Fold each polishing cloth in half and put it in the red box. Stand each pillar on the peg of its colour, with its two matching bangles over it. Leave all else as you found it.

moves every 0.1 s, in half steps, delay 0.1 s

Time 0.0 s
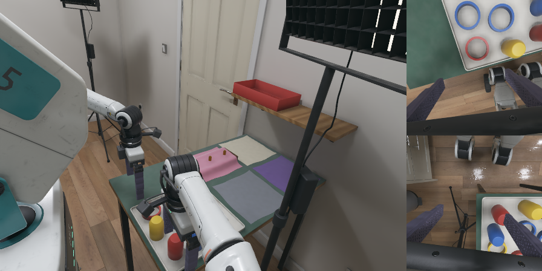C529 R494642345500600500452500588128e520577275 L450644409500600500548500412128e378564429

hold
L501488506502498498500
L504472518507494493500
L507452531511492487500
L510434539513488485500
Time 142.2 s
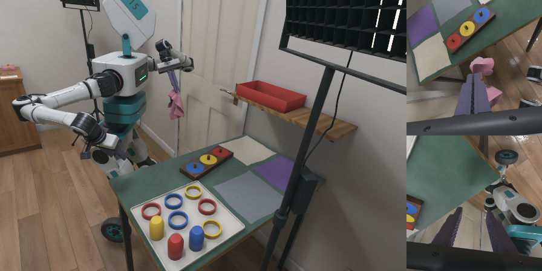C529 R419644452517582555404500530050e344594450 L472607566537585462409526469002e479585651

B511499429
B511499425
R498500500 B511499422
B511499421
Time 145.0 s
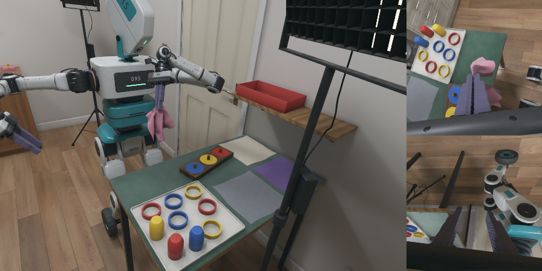C529 R336644457551582525456500590050e282594512 L456607498498585447415526545002e522585547

hold
hold
hold
hold
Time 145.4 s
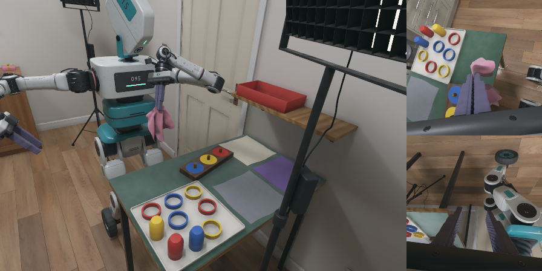C529 R336644457551582525456500590050e282594512 L456607498498585447415526545002e522585547

hold
hold
hold
hold
hold
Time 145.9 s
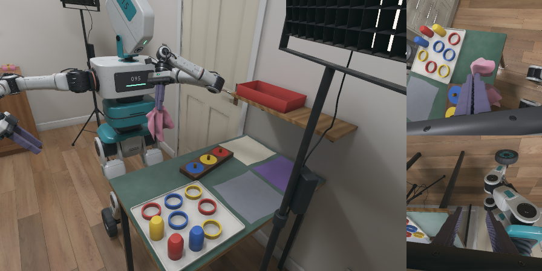C529 R336644457551582525456500590050e282594512 L456607498498585447415526545002e522585547

hold
hold
R512500497 L500506496502494504500e507494509
R525500492500498502500 L503514490501486510500e510486519
R537500487498496504500 L505522484503478514500e512486521
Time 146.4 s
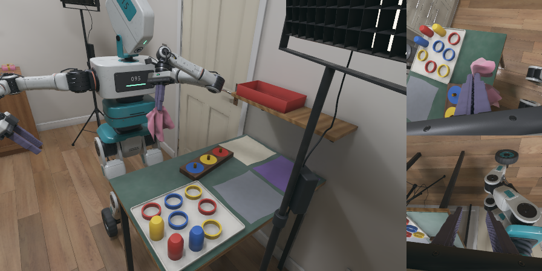C529 R337644457551582525456500590050e282594512 L456608497498585447413525543002e522584548

R544500484498496504500 L506528480504474518500e512498519
R548498482498496504500 L506530478504472520500e507508513
R550498485498496504500 L506530478504472520500e503518506
R550500485498498504500 L506530480502472520500e502526502
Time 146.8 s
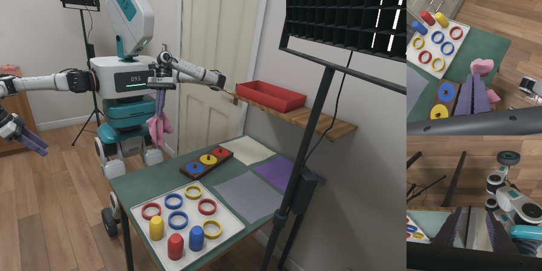C529 R346644454548584526453500588050e283593504 L457614493497586449404512527002e524583552

R548500482498498504500 L506530480502472520500
R548498482496496504500 L506528478504470520500
R550498485498496504500 L506528478504470520500
R550500485498496504500 L504530480504472518500
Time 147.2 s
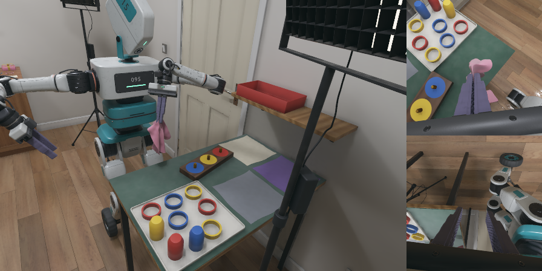C529 R357643450544586525450500587050e285592495 L458620489495587451400497505002e525589552

R548500482498496504500 L504530480502472518500
R548500482498496504500 L502528478502472520500
R548500480496498504500 L500530478502472520500
R552502479496496504500 L498536476503480514500
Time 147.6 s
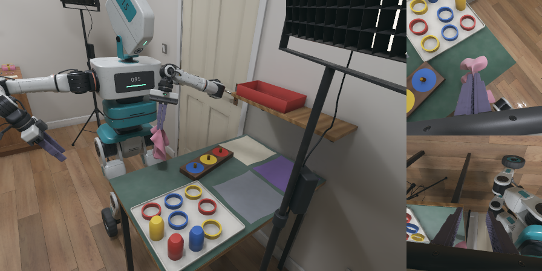C529 R368643446541588526448499585050e289589483 L459627484492587452403482483002e524595552

R556504477496496504500 L496540474499488508500
R561506474496496504500 L497542470497492506500
R561506474496494504500 L493544469497492506500e484542495
R561508474497494506500 L491544469498494504500
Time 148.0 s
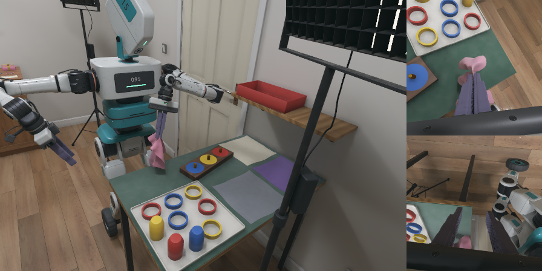C529 R380644441537590524445500584050e296587471 L458635478491587452407475472002e523602551

R559508473495496506500 L491544471498494504500
R559508473496496504500 L491544469496494504500
R557506473496496504500e554488457 L491540471496494504500
R546506478496496504500 L492534477498494504500
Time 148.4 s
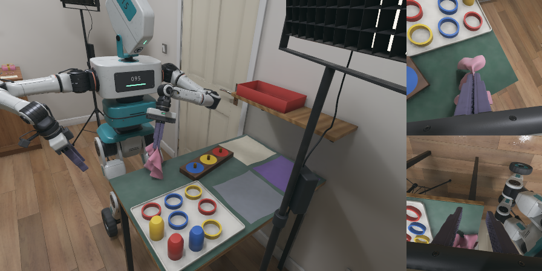C529 R393646435532592524441500581050e308585459 L456645471490586450410471468002e519610550

R532504485 L495522486
R515502493 L497510494
R504500498 L498504498
hold
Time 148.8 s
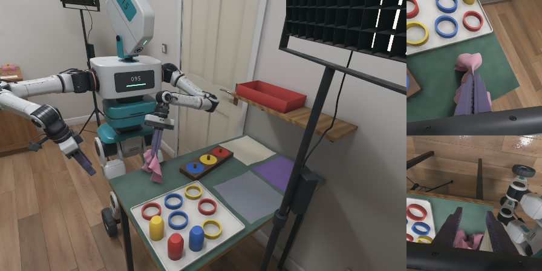C529 R401647432530593523440500580050e315583453 L455651468490585449411469466002e517613549

hold
hold
hold
L500498502
R500498500 L502496504
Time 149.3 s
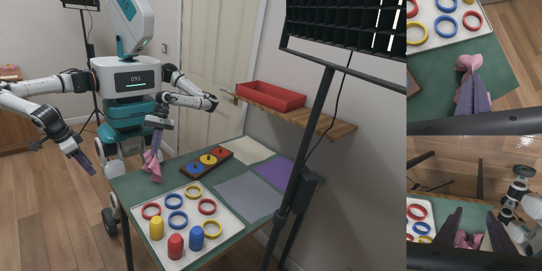C529 R401647432530593522440500580050e315583453 L455651468490585449411469466002e517613549

L502496504
hold
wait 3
L500500498
L497506490500496500500
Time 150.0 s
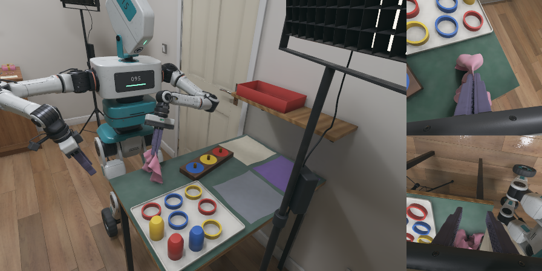C529 R401647432530593522440500580050e315583453 L455650468490585449411469466002e517613549

L494512479
L491522467502494498500
L488526459502492496500
L486528455502490496500
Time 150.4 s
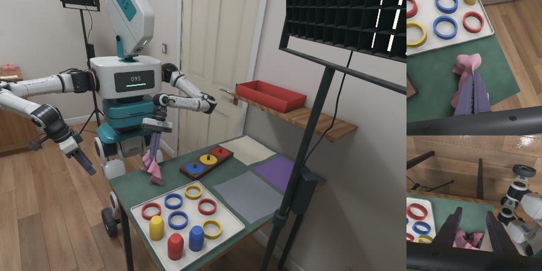C529 R401647432530593522440500580050e315583453 L454654463493586450412471462002e514614546

L486528455500490498500
L488528455500492498500
L488528455500492496500
L486528457502492496500
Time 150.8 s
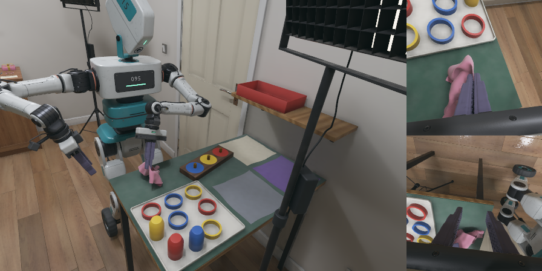C529 R401647432530593522440500580050e315583453 L450661452499587451415474455002e504616536

L488530457502490496500
L490532459507490493500
L489534463513490487500
L491538467518488484500
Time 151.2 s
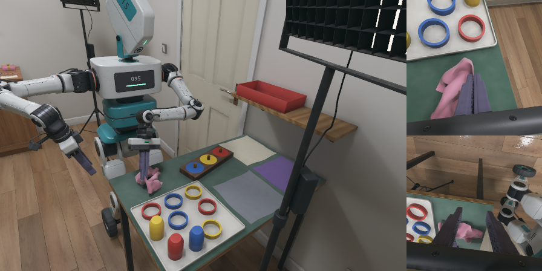C529 R401647432530593522440500580050e315583453 L448667444506589455417480449002e497616530

L490540473520488482500
L494532481516490483500
L497520488511492489500
L499510494505496494500
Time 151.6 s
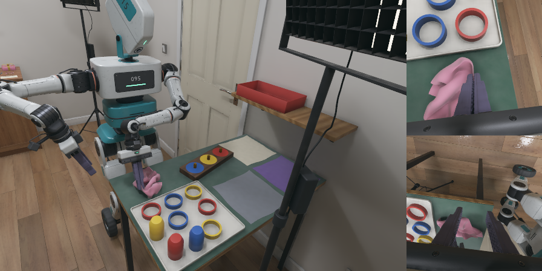C529 R401647432530593522440500580050e315583453 L446675438521593468420497440002e480613520

hold
hold
L502500500
L500500500502500500540
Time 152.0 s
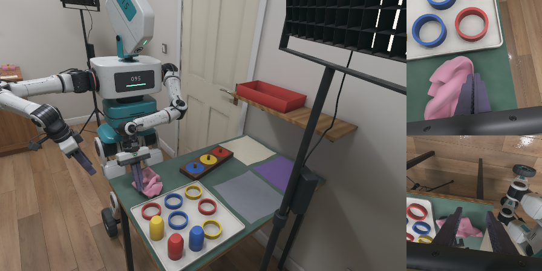C529 R401647432530593522440500580050e315583453 L446676438522593470420499440002e476613519

L500500500502500500540
L500500500500500500540
L500500500500500500540
L500500500500500500540
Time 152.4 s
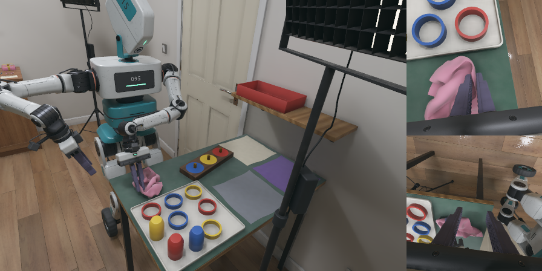C529 R401647432530593522440500580050e315583453 L446676438522593470420500440032e476613518

hold
hold
hold
hold
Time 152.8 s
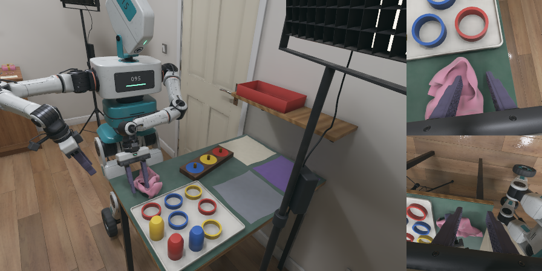C529 R401647432530593522440500580050e315583453 L446675438522593470420500440050e476612518

hold
L500484504e508488499
L499466510502500500500e512480497
L500450518504500502500e518478498
L502440524504500502500
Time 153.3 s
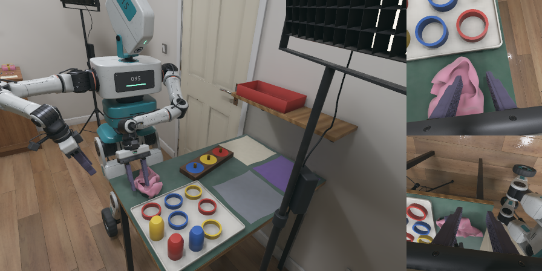C529 R401647432530593522440500580050e315583453 L446672439522593470420500440050e477610518

L501438532506500503500
L502442540510500505500
L503448549511500507500
L507452555511500507500e535484511
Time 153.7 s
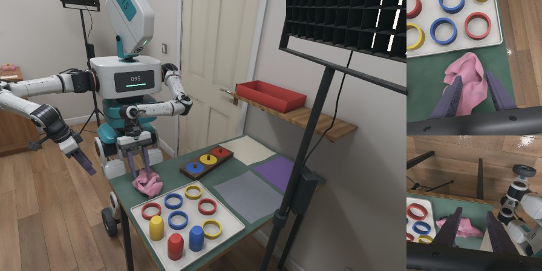C529 R401647432530593523440500580050e315583453 L447657447519595475420500440050e485605519

L507456557511500509500e539470510
L507456557511500509500e541456510
L507456559513500507500e541448512
L505456559513500507500e539442514
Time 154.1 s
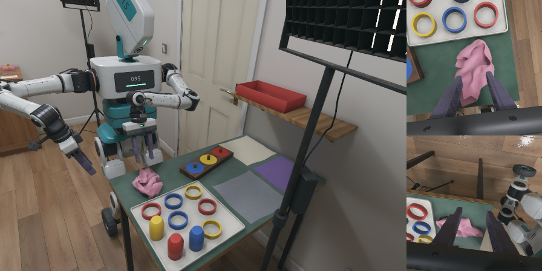C529 R401647432530593523440500580050e315583453 L448647459513598482420499440050e494597522

L505458559513500509500e537440515
L507458557513500509500e536440519
Re500500500 L506466547511500507500e528450519
L503476532508500505500e515460511
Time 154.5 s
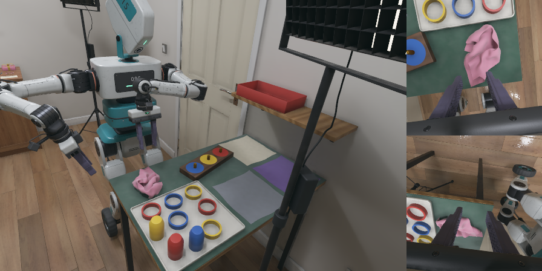C529 R401647432530593523440500580050e315583453 L449639470508599489420500440050e500587525

L500490516e507474507
Le502490502
L500500500
hold
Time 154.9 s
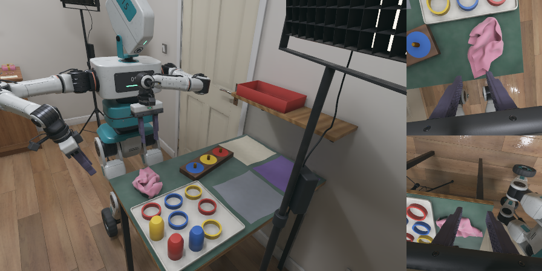C529 R401647432530593522440500580050e315583453 L450636475506600492420500440050e503582527

L500502500502498500486
L496514502502496502500
L493528505502492502500
L489542507502486502500
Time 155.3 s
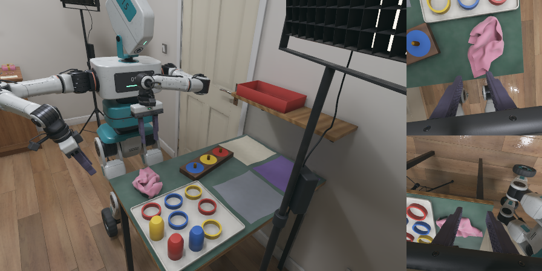C529 R401647432530593522440500580050e315583453 L449637475505600494421500439040e503582527

L487552507502484502500
L485556509504484504500
L485556509504482504500
L485556509502482504500
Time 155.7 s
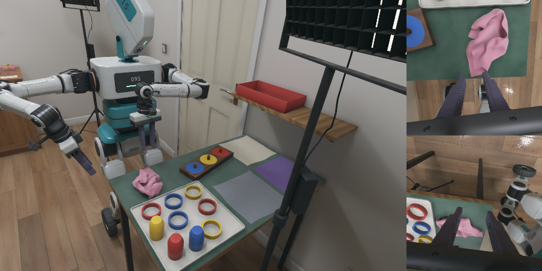C529 R401647432530593522440500580050e315583453 L447647477504600496428500430036e502589526

L485556509502482504500
L485556509504482502500
L485556509504484502500
L487556507502486504500
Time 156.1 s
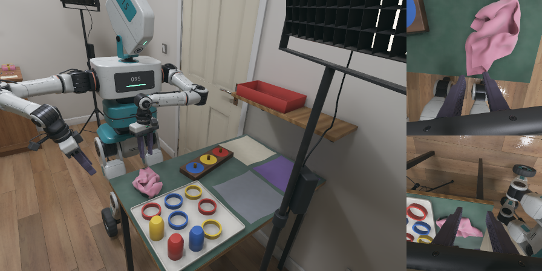C529 R401647432530593522440500580050e315583453 L443661479501600499440500420036e501598526

L491556507502488504500
L496558504e496522504
L498556500500498500500e496520504
L500544500
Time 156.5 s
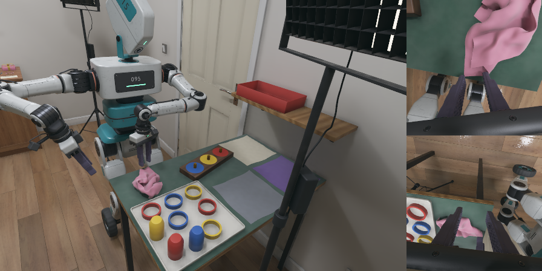C529 R401647432530593522440500580050e315583453 L442674480500600501445500416036e500604527

L500530500
L500514500
L500504500
hold
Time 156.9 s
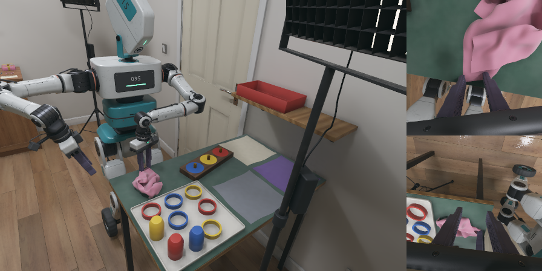C529 R401647432530593523440500580050e315583453 L441680480500600501446500416036e499606527

hold
L500502500
hold
L500504500
L500504500
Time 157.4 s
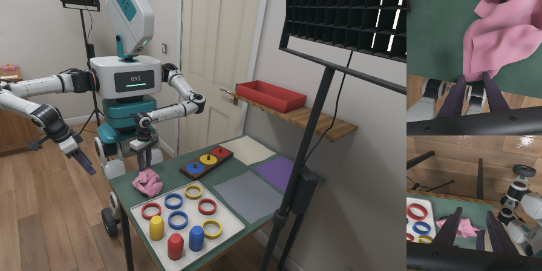C529 R401647432530593522440500580050e315583453 L441680480500600500446500416036e499607528

L500504500
L500504500
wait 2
L500504500500500500490
L500506500500500500490
L500506500500500500490
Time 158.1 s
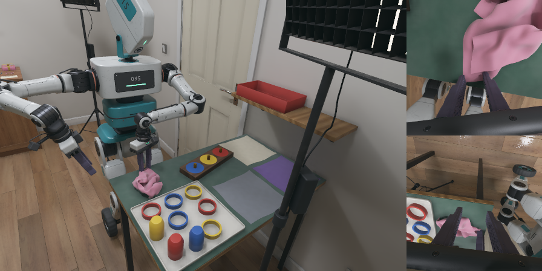C529 R401647432530593522440500580050e315583453 L442681480500600500446500416036e499607528

L500506502500500500490
L500508502500500500490
L500506502500500500490
hold
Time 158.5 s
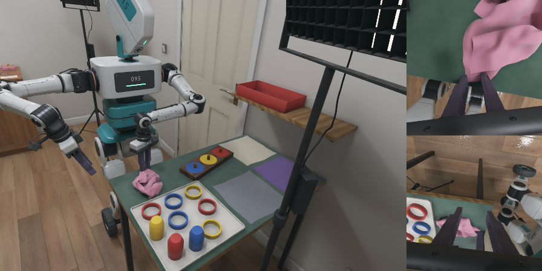C529 R401647432530593522440500580050e315583453 L442681480500600500446500416017e499607528

L500508500502500500491
L500506500502500500491
L500506500500500500495
L500506502500500502495
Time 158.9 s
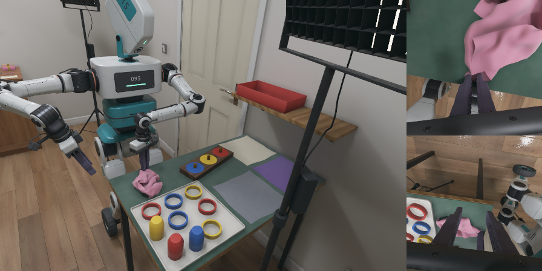C529 R401647432530593522440500580050e315583453 L441680480500600500446500416011e499607527

L500508502500500502495
hold
L500506500
hold
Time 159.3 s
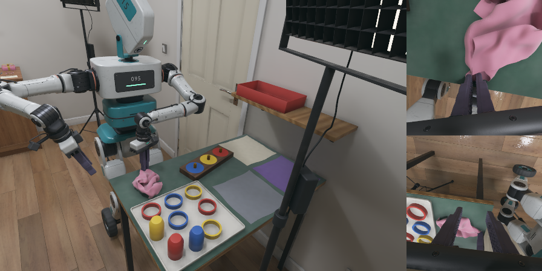C529 R401647432530593522440500580050e315583453 L441680480500600500445500416008e499607528

hold
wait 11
L502482500502500500540
L506464503502502500540
L506470503500514500540
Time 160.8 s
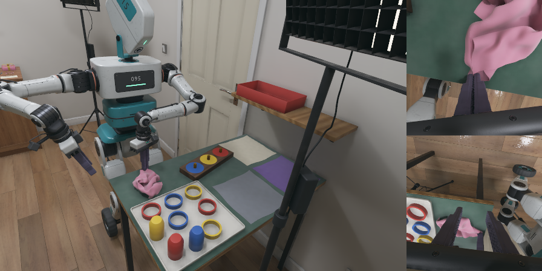C529 R401647432530593523440500580050e315583453 L442677480500600501445500416017e500605528

L504484500500526500540
L504492498500534500520
L504492498500536500500
L504492500500534500500
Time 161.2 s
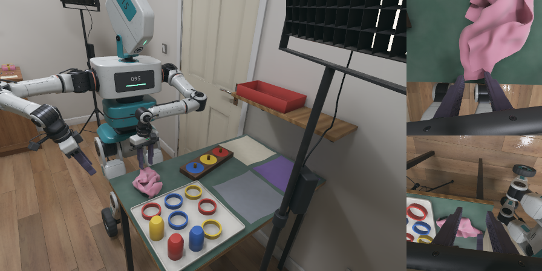C529 R401647432530593523440500580050e315583453 L443674480500600500427500432057e501603528

L504494500500534500500
L504494498500534500500
L504494498500534500500
L506496499500534500500
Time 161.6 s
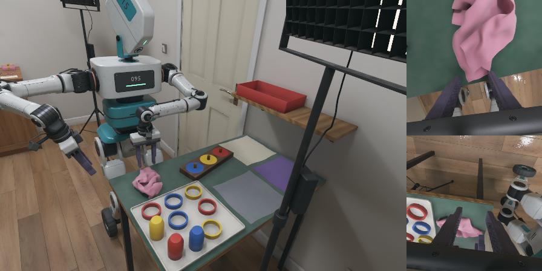C529 R401647432530593522440500580050e315583453 L444673480500600500414500450058e501602528

L506496499500534500500e502486498
L506498499500534500500
L504498500500534500500
L504498500500534500500
